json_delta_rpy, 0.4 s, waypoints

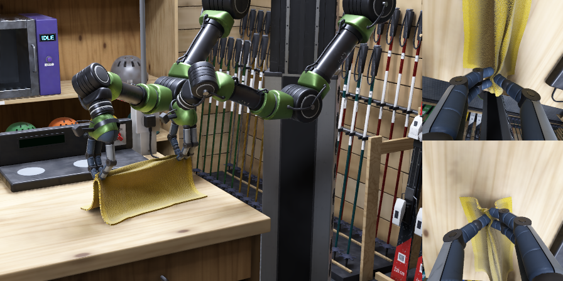R 705 -387 1012, 7 -10 -99, -50 -86 6, 0, tips 0 -13 145, 12 2 147, -12 3 145. L 483 -243 1012, 1 -7 -100, -52 -85 5, 0, tips 0 10 144, 12 -7 147, -12 -7 146. Camera 2268 364 1561, -93 -27 -26, -28 96 0

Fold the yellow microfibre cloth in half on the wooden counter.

{"right": {"position": {"x": -26.9, "y": -3.2, "z": 49.3}, "rotation": {"roll": 0.8, "pitch": -0.6, "yaw": 0.7}, "thumb": {"thumb_x": 0.0, "thumb_y": 24.3, "thumb_z": -13.0}, "index": {"index_x": 0.0, "index_y": -20.4, "index_z": -11.5}, "middle": {"middle_x": 0.0, "middle_y": -16.3, "middle_z": -8.9}}, "left": {"position": {"x": -25.2, "y": -1.1, "z": 49.7}, "rotation": {"roll": -5.5, "pitch": 3.5, "yaw": 0.2}, "thumb": {"thumb_x": 0.0, "thumb_y": -22.8, "thumb_z": -12.5}, "index": {"index_x": 0.0, "index_y": 19.2, "index_z": -9.9}, "middle": {"middle_x": 0.0, "middle_y": 18.0, "middle_z": -9.2}}}
